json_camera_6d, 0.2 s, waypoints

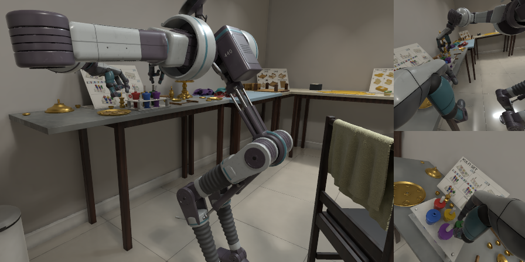R -249 -309 1503, -9 96 25, -94 -16 29, 12, tips 21 36 153, 23 81 155, 9 54 86. L -333 -167 1110, 41 85 32, -22 44 -87, 31, tips 23 -22 136, 23 -95 141, 8 -54 93. Base. Camera 1047, 0 -97 -24
{"right": {"position": [-0.249, -0.309, 1.503], "rotation": [-0.323, 0.210, -0.923, -0.942, -0.163, 0.293], "gripper": 0.012, "thumb": [0.021, 0.036, 0.153], "index": [0.023, 0.081, 0.155], "middle": [0.009, 0.054, 0.086]}, "left": {"position": [-0.333, -0.167, 1.110], "rotation": [0.885, -0.283, -0.369, -0.224, 0.436, -0.871], "gripper": 0.031, "thumb": [0.023, -0.022, 0.136], "index": [0.023, -0.095, 0.141], "middle": [0.008, -0.054, 0.093]}, "base": [0.000, 0.000, 0.000]}

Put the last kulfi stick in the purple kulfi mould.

{"right": {"position": [-0.249, -0.321, 1.536], "rotation": [-0.187, 0.223, -0.957, -0.979, -0.119, 0.164], "gripper": 0.012, "thumb": [0.021, 0.036, 0.153], "index": [0.023, 0.081, 0.154], "middle": [0.009, 0.054, 0.089]}, "left": {"position": [-0.321, -0.155, 1.085], "rotation": [0.825, -0.316, -0.468, -0.291, 0.473, -0.832], "gripper": 0.031, "thumb": [0.024, -0.023, 0.135], "index": [0.023, -0.094, 0.138], "middle": [0.008, -0.054, 0.093]}, "base": [0.000, 0.000, 0.000]}
